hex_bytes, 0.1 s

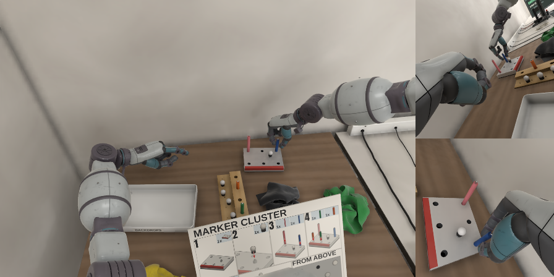R 239 861 916, 0 100 0, -72 0 70, 4, tips 18 41 153, 24 75 155, 9 56 79. L -199 810 771, 42 87 26, -74 49 -46, 0, tips 44 -96 117, 40 -136 150, 8 -50 80. Base. Camera 931, -4 66 75, 100 6 0

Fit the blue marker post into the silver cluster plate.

800800800800800800E5B8008008008008008008007F9820800800800800800800FFF800800800800800800800800800800800800
